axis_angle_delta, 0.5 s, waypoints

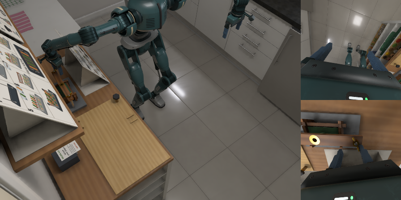R -75 -658 152, 0 -1 -100, -99 -16 0, 50. L 540 210 391, 0 0 -100, 0 -100 0, 110. Base. Camera 1160 -958 1403, -44 39 -81, 65 76 1

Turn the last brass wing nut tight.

right position: 1.1 0.8 0.0; rotation: 0.05 0.02 1.00 4.9; gripper: 5.0
left position: 0.0 0.0 0.0
base: 0.0 0.0 0.0
